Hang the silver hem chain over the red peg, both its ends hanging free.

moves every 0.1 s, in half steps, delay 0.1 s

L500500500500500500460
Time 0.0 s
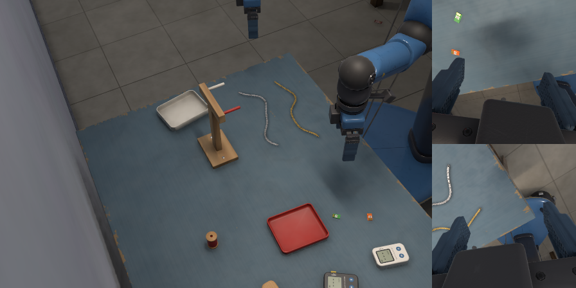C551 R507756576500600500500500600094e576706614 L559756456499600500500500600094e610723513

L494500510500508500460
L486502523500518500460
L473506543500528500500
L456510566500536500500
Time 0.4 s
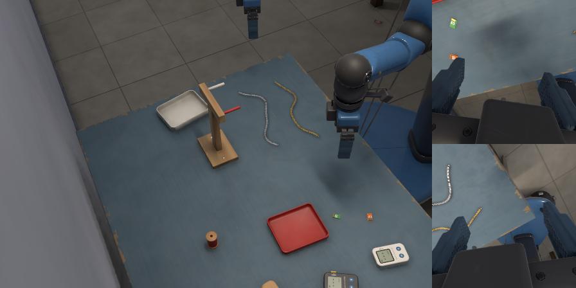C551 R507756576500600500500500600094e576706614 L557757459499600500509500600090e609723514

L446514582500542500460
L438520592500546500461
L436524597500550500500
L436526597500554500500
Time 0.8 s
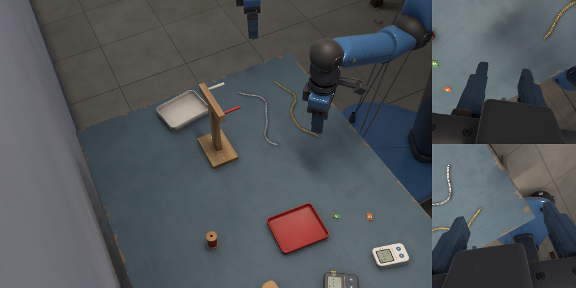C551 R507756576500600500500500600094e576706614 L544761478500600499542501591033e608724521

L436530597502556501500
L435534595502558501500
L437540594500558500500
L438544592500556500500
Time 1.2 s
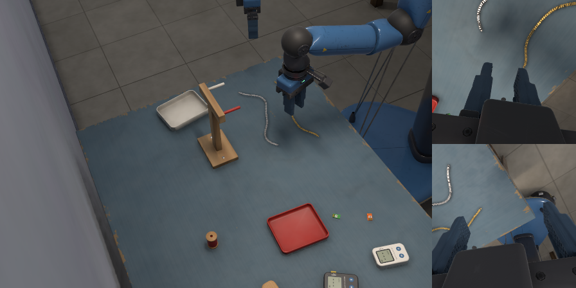C551 R507756576500600500500500600094e576706614 L530768500500600500577500564030e605724526

L443550586502554501500
L447558577502552501500
L457560562501548502500
L469556544501542502500
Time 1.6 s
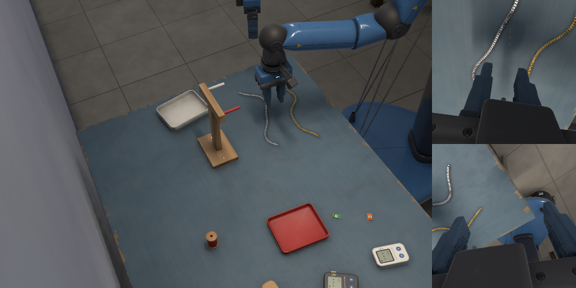C551 R507756576500600500500500600094e576706614 L518780519500600500596500528030e598722530

L481548528501536502500
L491536513501530502500
L497520505500520500500
L498506501500508500500
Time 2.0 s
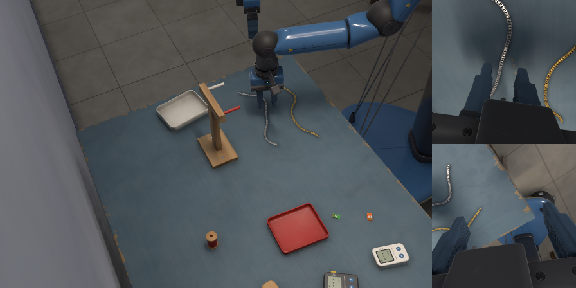C551 R507756576500600500500500600094e576706614 L514790524500600500600500502030e594721532

hold
hold
L500500500
L498510501
L498520499
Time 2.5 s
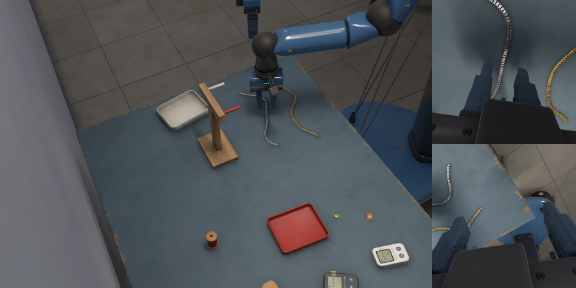C551 R507756576500600500500500600094e576706614 L514790524500600500600500501030e593721532

L498522499
L498524501
L500522500
L500518500
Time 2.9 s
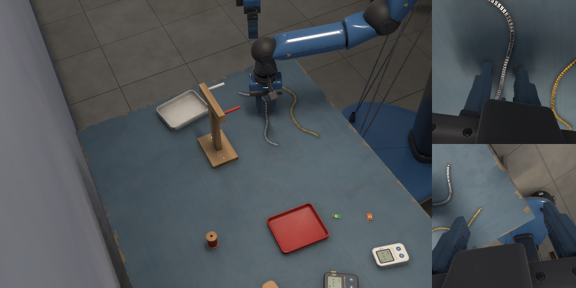C551 R507756576500600500500500600094e576706614 L513795524500600500600500501030e591720532

L500512500
L500510500
hold
hold
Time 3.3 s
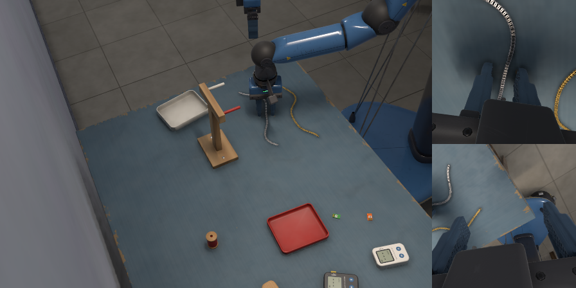C551 R507756576500600500500500600094e576706614 L513798524500600500600500501029e590719531

hold
L500502500500500500470
L502500499
hold
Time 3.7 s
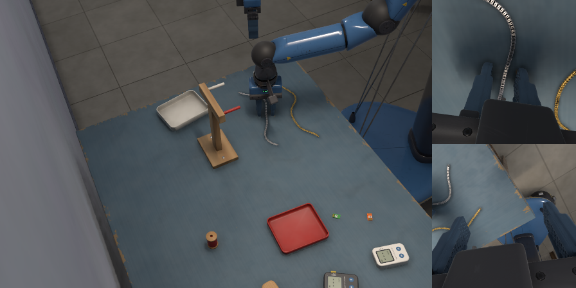C551 R507756576500600500500500600094e576706614 L513798524500600500600500501030e591719531

hold
hold
hold
hold
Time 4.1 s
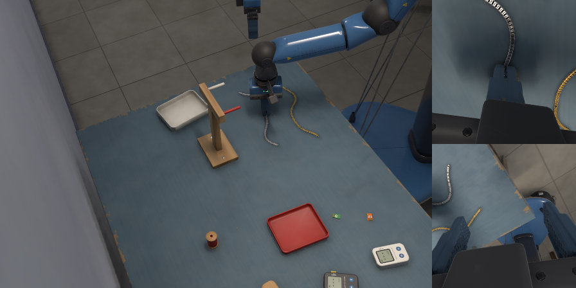C551 R507756576500600500500500600094e576706614 L514798524500600500600500501001e591720531

hold
L500484500
L500466500
L499446496500498500500
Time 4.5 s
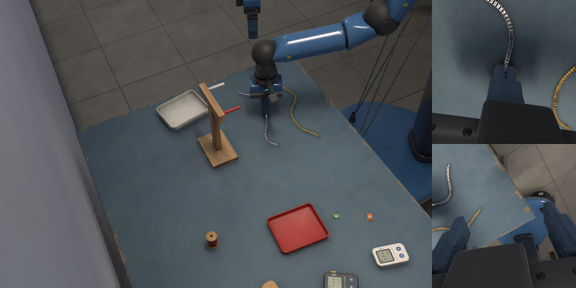C551 R507756576500600500500500600094e576706614 L513796524500600500600500501001e591720532

L499428490500496500500
L497416480500492500500
L494410471499488498500
L491410461499486498500
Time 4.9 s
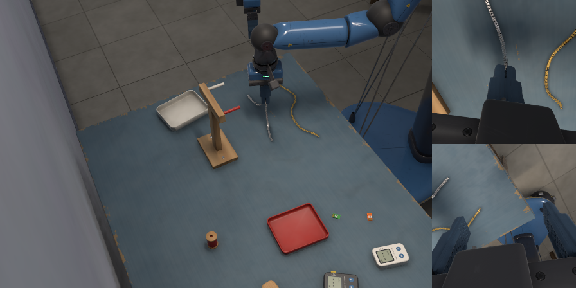C551 R507756576500600500500500600094e576706614 L513779521499600500600501505001e593721531

L490416451502484499500
L486424442502484499500
L484430434499482498500
L481438431499482498500
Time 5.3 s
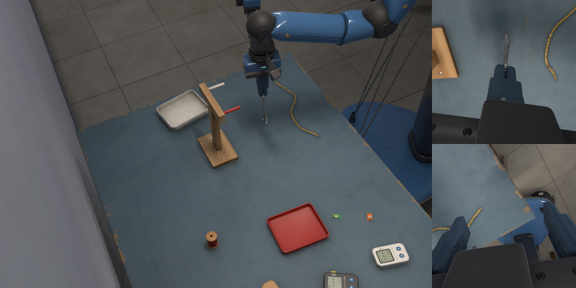C551 R507756576500600500500500600094e576706614 L510761509500600500599500517001e588718527

L478446429500482500500
L478456436500482500500
L478464444500484500500
L479470454498484501500
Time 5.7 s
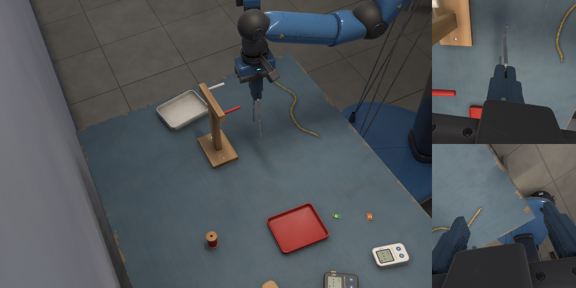C551 R507756576500600500500500600094e576706614 L505750494500600501595500531001e580712519

L480474466498486501500
L485480477500488500500
L490488486500492500500
L494494493498496501500
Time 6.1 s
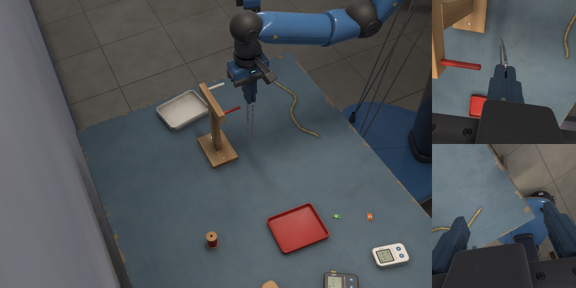C551 R507756576500600500500500600094e576706614 L501745487500600500592500540001e574707515

hold
L500498500
hold
hold
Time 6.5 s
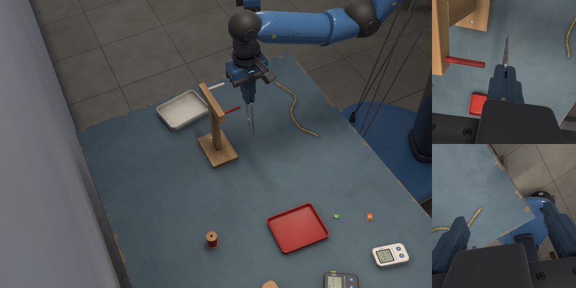C551 R507756576500600500500500600094e576706614 L501745486500600500591500541001e573706514

hold
hold
hold
hold
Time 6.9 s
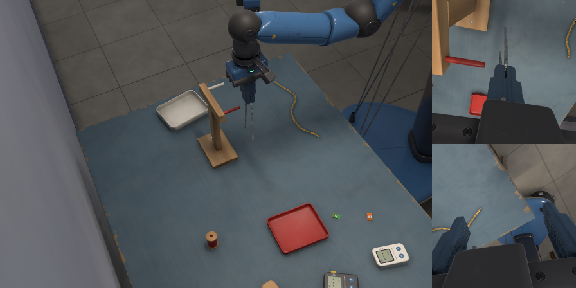C551 R507756576500600500500500600094e576706614 L501745486500600500591500541001e573706514

hold
hold
L493500498
L484500494
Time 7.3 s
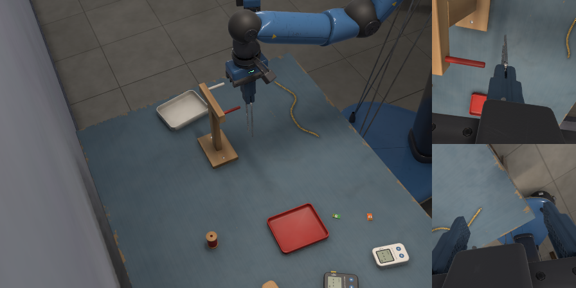C551 R507756576500600500500500600094e576706614 L501745486500600500591500541001e573706514

L476498490
L472498487
L469500486
L470502488
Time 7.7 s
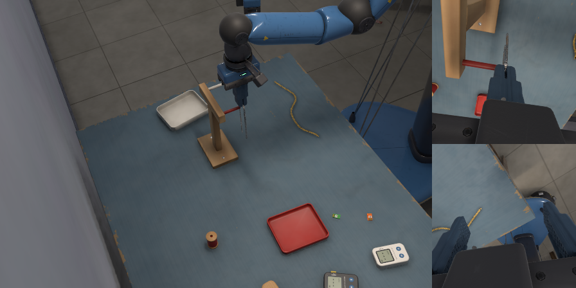C551 R507756576500600500500500600094e576706614 L495745484500600500591500541001e569702513

L475504491
L479504491
L486504494
L493506496
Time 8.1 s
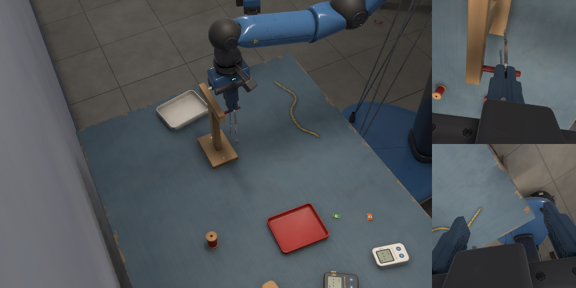C551 R507756576500600500500500600094e576706614 L490746482500600500591500541001e564696511

L495504497
hold
hold
hold
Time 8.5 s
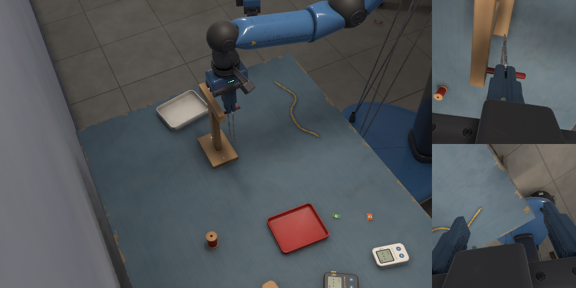C551 R507756576500600500500500600094e576706614 L489747481500600500591500541001e563695510

L502498501500500500516
hold
L500500500
hold
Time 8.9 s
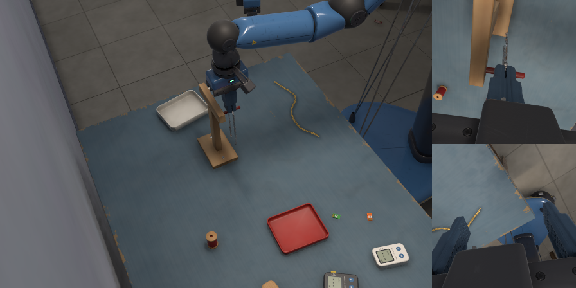C551 R507756576500600500500500600094e576706614 L489747481500600500591500541001e563695510

hold
hold
hold
L501492502
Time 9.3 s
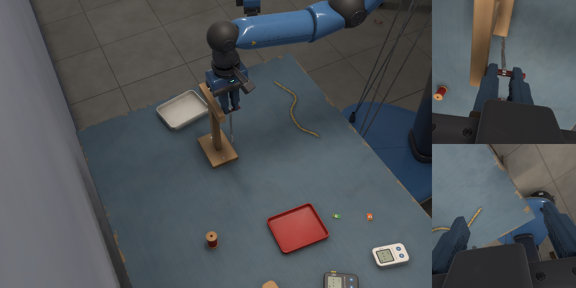C551 R507756576500600500500500600094e576706614 L489747481500600500591500541017e563695510

L501482502
L504474501
L507468502
L507478504
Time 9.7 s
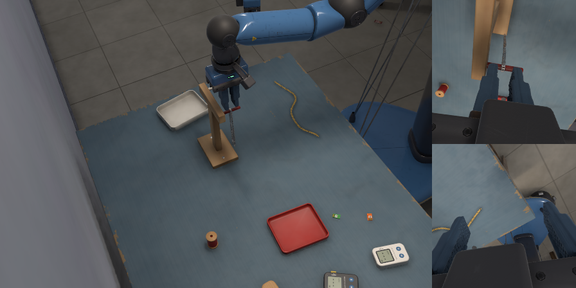C551 R507756576500600500500500600094e576706614 L489742482500600500591500541017e563695510

L505490503
hold
hold
hold
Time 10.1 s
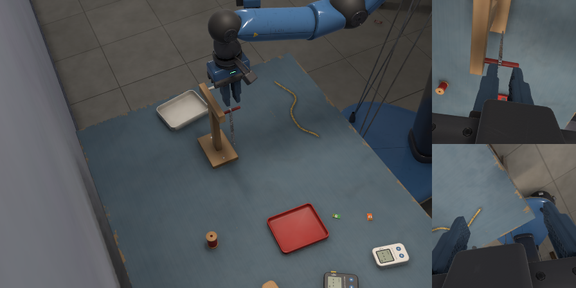C551 R507756576500600500500500600094e576706614 L490740482500600500591500541017e564695510

L513494494500500500540
L527488484500500500540
L540484466500500500540
L548484447502500499540
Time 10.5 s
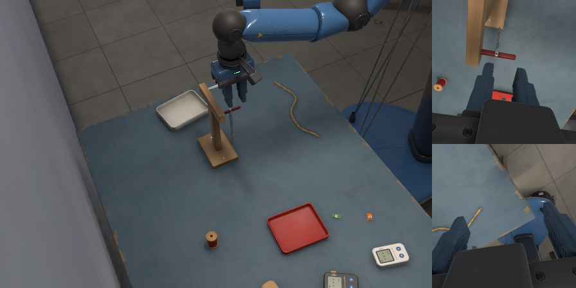C551 R507756576500600500500500600094e576706614 L494739479500600500591500541034e565697510

R502498499 L546486441502500499540
L539490447500500500539
L529492463
L518494476
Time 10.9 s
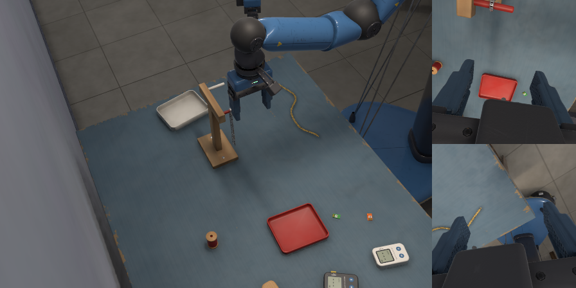C551 R507756576500600500500500600094e576706614 L503736467500600500591500541080e570700504

L509496489
hold
hold
hold
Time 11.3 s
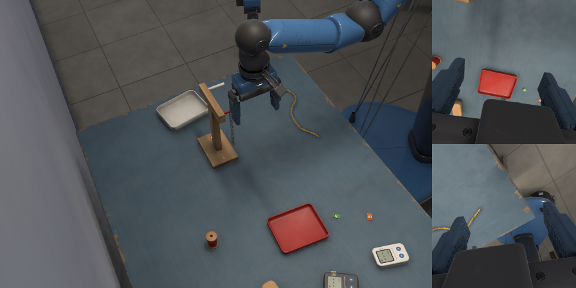C551 R507756576500600500500500600094e576706614 L505735465500600500591500541094e572700503

hold
hold
hold
hold
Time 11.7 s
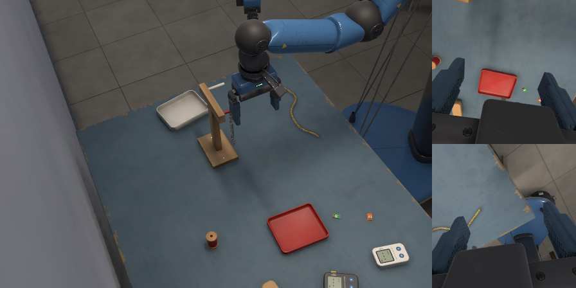C551 R507756576500600500500500600094e576706614 L505735465500600500591500541094e572700503

hold
hold
hold
hold
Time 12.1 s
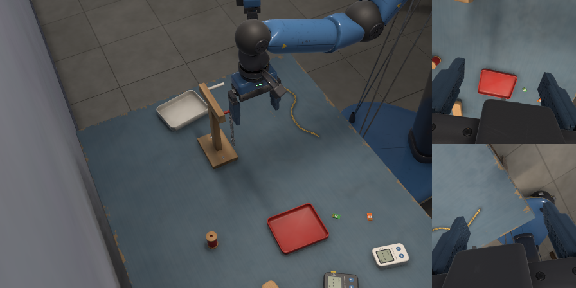C551 R507756576500600500500500600094e576706614 L505735465500600500591500541094e572700503

done
